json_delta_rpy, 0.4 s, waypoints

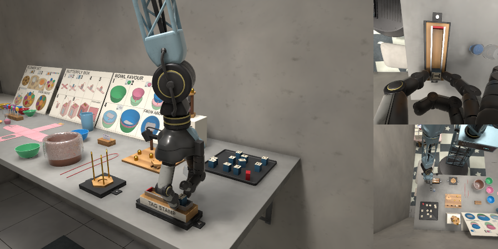R 500 -325 68, 7 2 -100, 98 17 7, 29, tips 0 -28 176, 30 126 156, 0 25 178, -30 -25 119. Base. Camera 88 -767 423, 67 69 -29, 71 -70 -1

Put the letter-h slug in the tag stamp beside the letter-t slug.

{"arm": {"position": {"x": 0.5, "y": 0.0, "z": 16.3}, "thumb": {"thumb_x": 0.0, "thumb_y": 0.2, "thumb_z": 0.2}, "index": {"index_x": 0.0, "index_y": 0.0, "index_z": 0.1}, "middle": {"middle_x": 0.0, "middle_y": 0.6, "middle_z": 0.2}, "ring": {"ring_x": 0.0, "ring_y": 0.4, "ring_z": -0.2}}}
